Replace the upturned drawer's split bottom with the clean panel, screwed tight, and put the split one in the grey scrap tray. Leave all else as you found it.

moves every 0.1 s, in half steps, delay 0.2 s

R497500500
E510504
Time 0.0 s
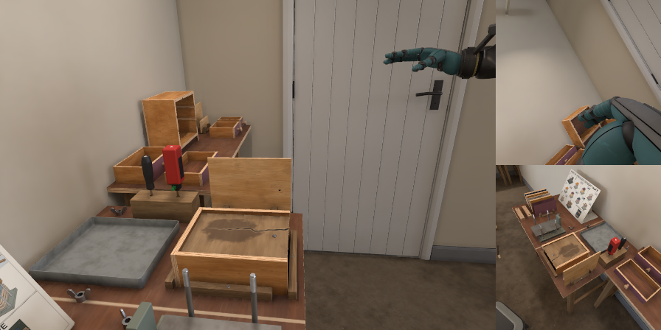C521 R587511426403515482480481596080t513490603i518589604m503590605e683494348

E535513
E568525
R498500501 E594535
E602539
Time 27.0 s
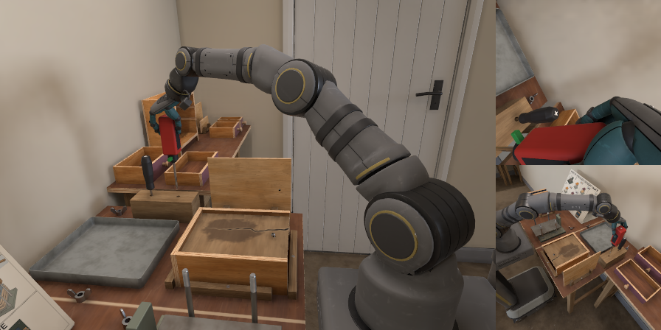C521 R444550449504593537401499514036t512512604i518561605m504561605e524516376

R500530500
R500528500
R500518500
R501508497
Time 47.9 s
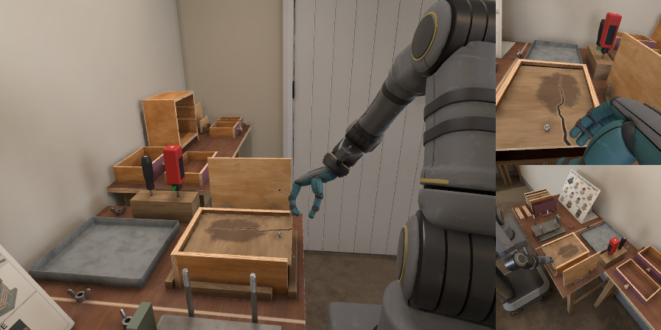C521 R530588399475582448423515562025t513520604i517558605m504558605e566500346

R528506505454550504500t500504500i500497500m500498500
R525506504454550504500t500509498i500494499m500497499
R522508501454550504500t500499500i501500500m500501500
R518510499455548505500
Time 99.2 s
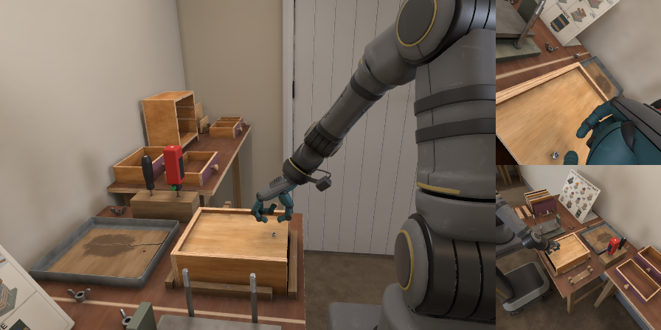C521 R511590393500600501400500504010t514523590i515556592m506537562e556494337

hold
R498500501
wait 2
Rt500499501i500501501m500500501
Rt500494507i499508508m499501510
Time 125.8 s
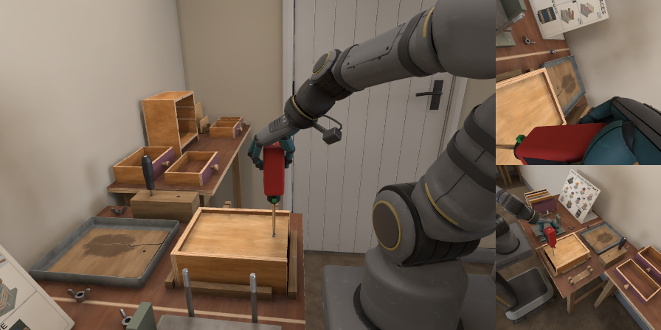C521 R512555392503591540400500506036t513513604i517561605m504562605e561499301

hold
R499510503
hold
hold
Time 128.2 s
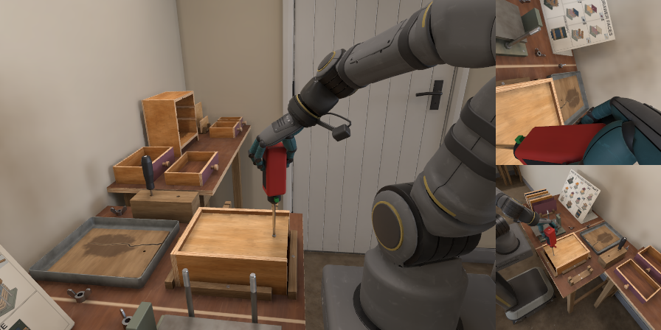C521 R512555392495591540401501486036t514512605i517560605m504562605e562497306

hold
hold
R498502501499496503500t509534489
R500500500499488503500
R500498500498486501500
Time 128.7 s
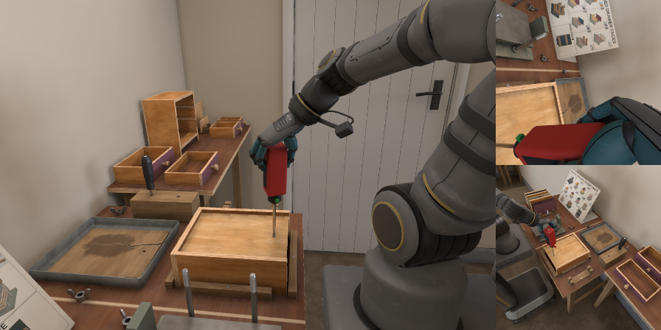C521 R512555392494591540402502480036t517512605i517560605m503561605e563496308

R500496500498486501500
R498494501500490500500t506533489i500480494
R498492501501492502500
R498490501501494502500t503533490
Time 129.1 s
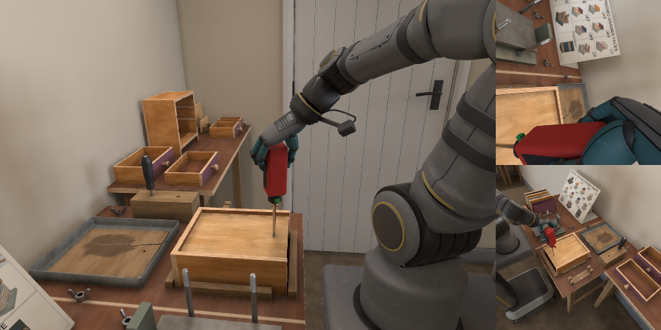C521 R512555392490592539404501473035t519513605i517561605m503561606e563495310

R498488501499496503500
Rt500532491m501491497
hold
R498494501
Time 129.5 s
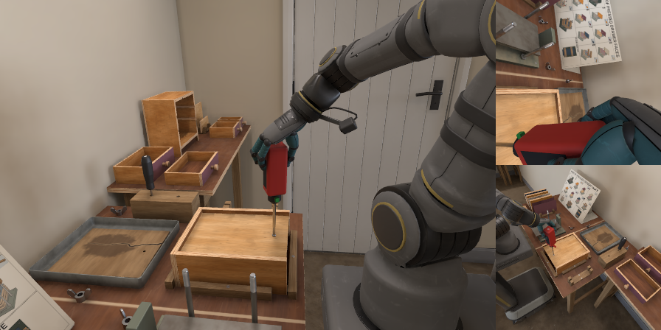C521 R512554392489591539405502468035t520514604i517562605m503561606e563494311

Rt499531490i500478493
hold
Rt498531490
R500494500t497529492i499480494
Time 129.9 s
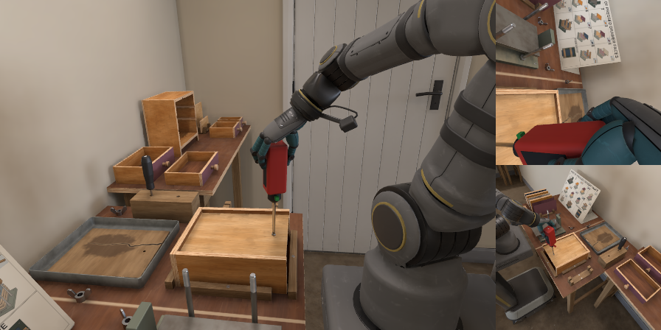C521 R512553392488592539405501468035t520513605i517562605m503561606e563494311

R500482500t496528492i499481494m500492497
R492466507t496527493i500482495
R475448520500504500500t496526493e487494513
R454438536500508500500t497525493m501492497e480488533
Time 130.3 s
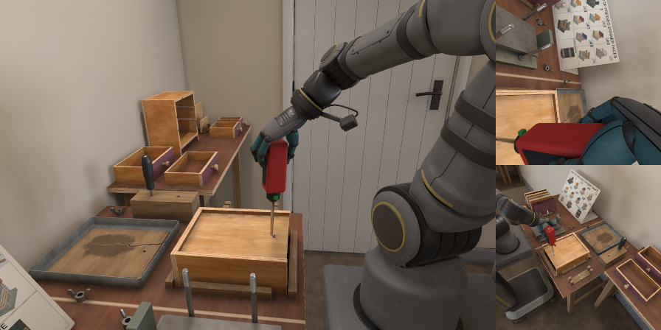C521 R512552392488591538405501468035t518513605i516562605m503561606e564494311

R433430556498514501500t497525494i500483496e475482552
R419428567498516501500e474480569
R414428574498518501500
R410432576501518502500t500524494
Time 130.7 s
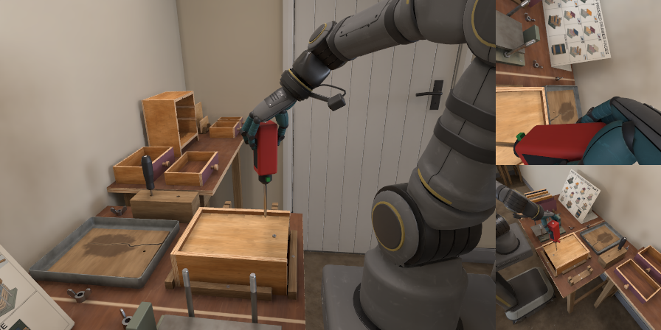C521 R506543397489592539404501472036t515513605i517562605m504562606e561493315

R409440575501518502500i500484496
R409450575501518502500
R409466575501518502500
R409482575501518502500
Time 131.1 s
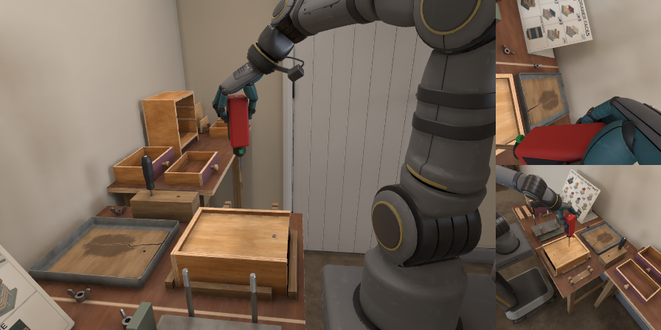C521 R492532409494592539402501482036t513513605i518561605m504562606e556490330

R409500575501518502500
R409514575501518502500
R409532575501518502500
R409546575502518503500
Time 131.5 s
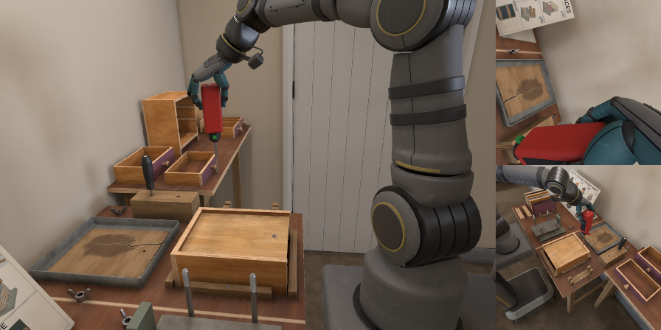C521 R477528422498592539400501492036t513513605i518561605m504562606e551491347

R411560574501518502500
R411568574501518502500
R411574574501518502500
R417572568501516502500
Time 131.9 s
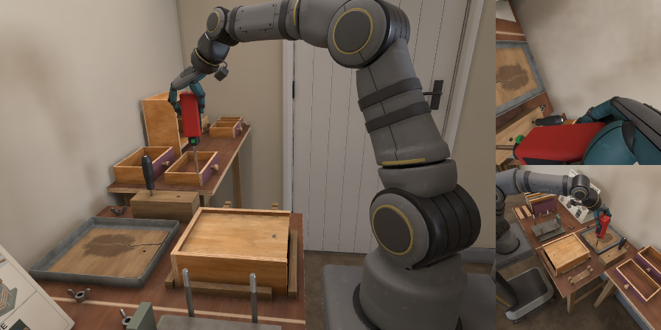C521 R462534434501592538400500503036t513513605i518561605m504562606e542498362

R429560556503514501500
R449544539503510501500
R471524522
hold
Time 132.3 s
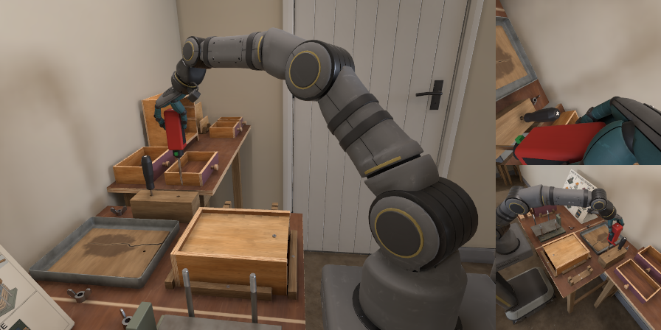C521 R448546446504593537401499513036t513513605i518561605m504562606e528511374

hold
hold
hold
hold
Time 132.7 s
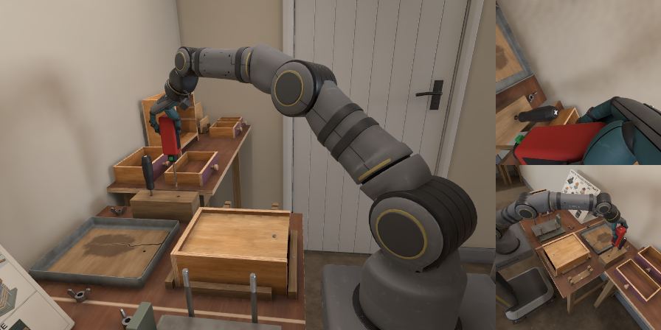C521 R444550449505592538401499515036t513513605i518561605m504562606e524516376

hold
R502496499
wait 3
R501508497
R501520497
R502528496
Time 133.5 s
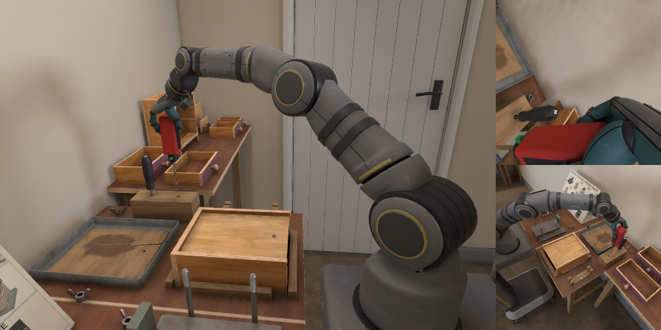C521 R445550449505592538401499515036t513513605i518561605m504562606e524516376

R501530497
R501530497
R499528498
R499520498
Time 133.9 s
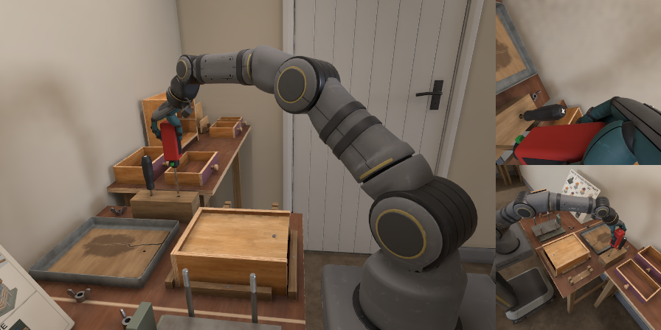C521 R445555449505592538401499515036t513513605i518561605m504562606e525515375

hold
hold
hold
R502512499500504500500
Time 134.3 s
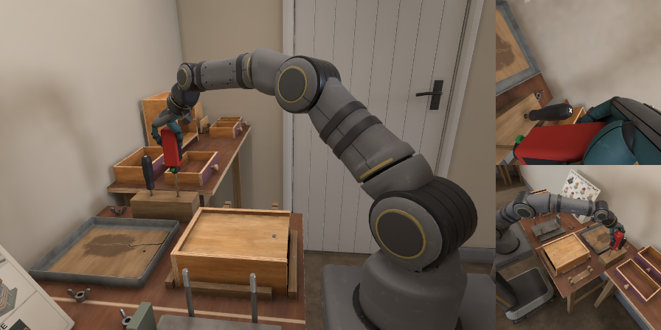C521 R445558449505592538401499515036t513513605i518561605m504562606e526515375

R500528500500508500500
R500550500500512500500
R499560498500514500500
R500558500500514500500
R500546500500510500500
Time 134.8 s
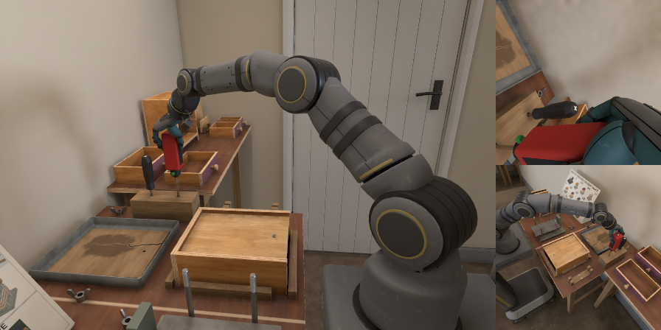C521 R445562449506592538402499519036t513513605i518561605m504562606e525514375

R500526500500506500500
hold
hold
hold
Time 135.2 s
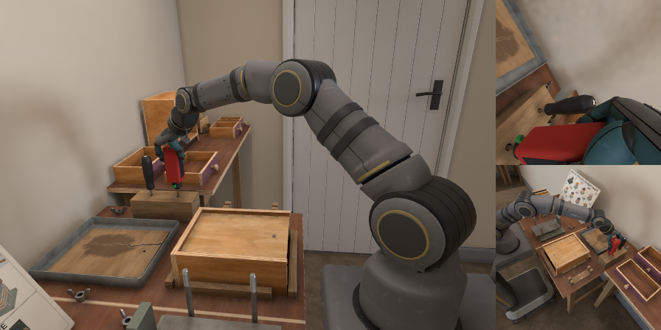C521 R445571449509592537403499525036t513513605i518561605m504562606e523515374

R502498499t501519496i499488497m500493498
Rt500506499i500496499m500498499
Rt500499500i500501500m500501500
Rt500499500i500501500m500501500
Rt500498500i500501500m500502500
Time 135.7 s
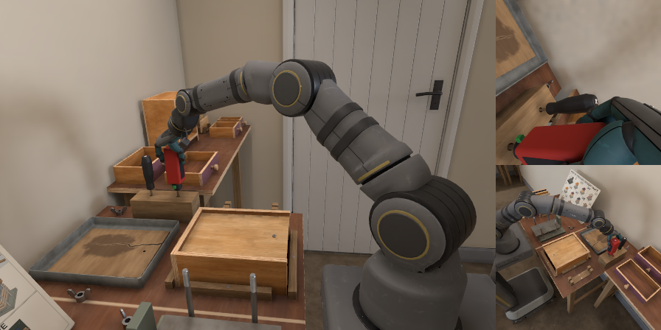C521 R445572449509592537403499525037t513512604i518562605m504563606e523515374

Rt500498500i500502500m500502500
Rt500495500i500506500m500505500
Rt499492500i500511500m500510500
Rt499491500i500512500m500511500
Rt500494500
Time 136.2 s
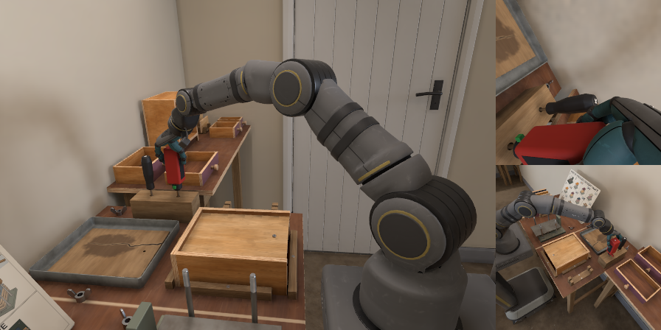C521 R445572449509592537403499525047t513508605i518567606m504568606e523515374

hold
hold
Rt500501500
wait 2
R497498483
R494496466
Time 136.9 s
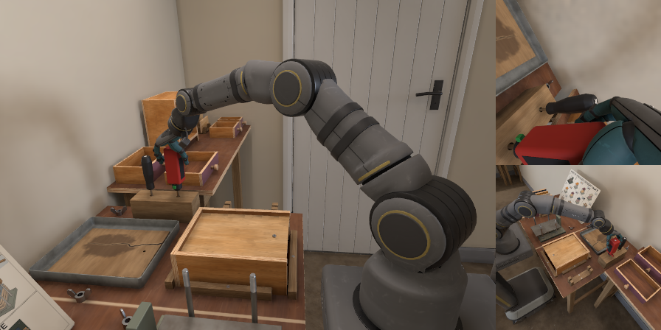C521 R445572449509592537403499525063t513501605i518578606m504577606e523515374

R492492447
R495488436
R505478441
R519466454
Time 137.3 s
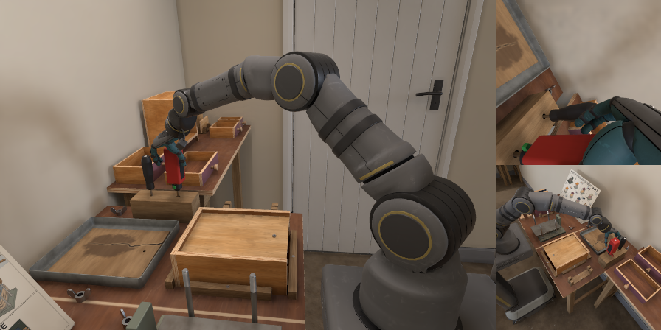C521 R444571443509592538403499525063t513501605i518578606m504577606e524512372

R534454471
R545444482
R551438488
R550438491
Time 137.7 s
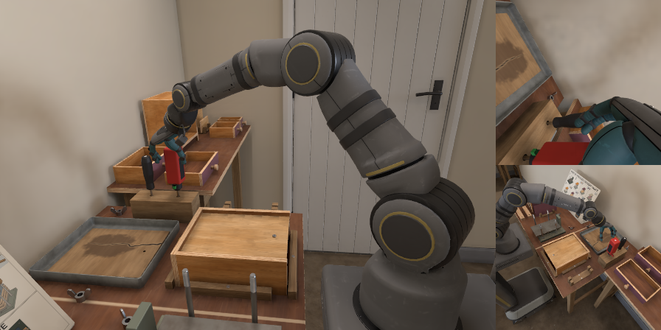C521 R448565435509592538403499525063t513501605i518578606m504577606e527505365

R545446494
R535458496
R520476498
R509488499
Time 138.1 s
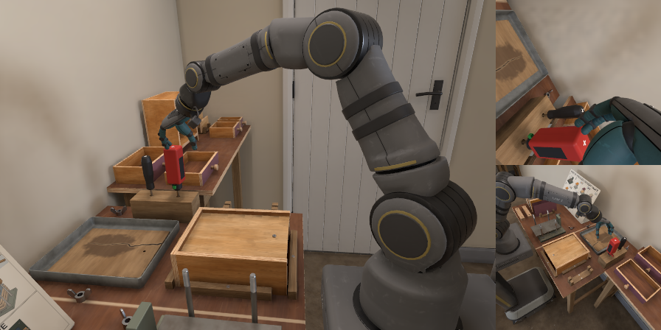C521 R456555434508592538403499525063t513501605i518578606m504577606e535499361

hold
hold
hold
hold
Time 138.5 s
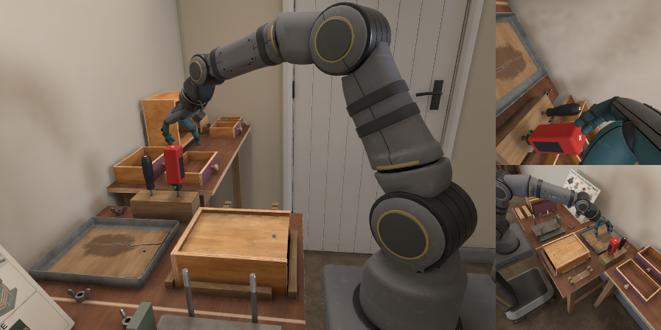C521 R458553434509592537403499525063t513501605i518578606m504577606e537498360

hold
hold
hold
hold
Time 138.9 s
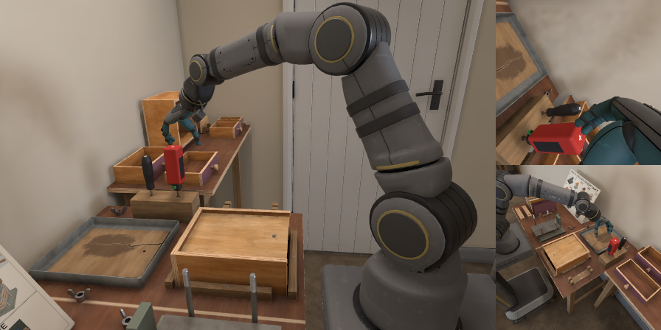C521 R458553434509592537403499525063t513501605i518578606m504577606e537498359

hold
hold
hold
hold
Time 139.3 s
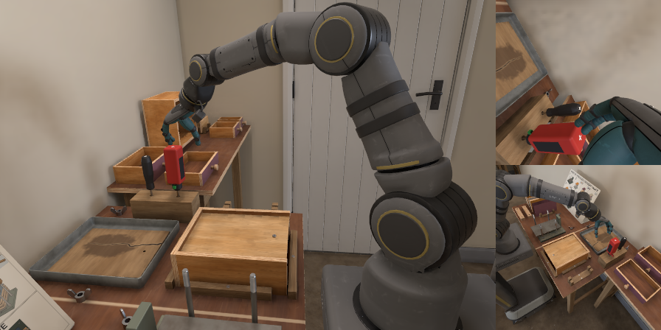C521 R458553434509592537403499525063t513501605i518578606m504577606e537498360

done
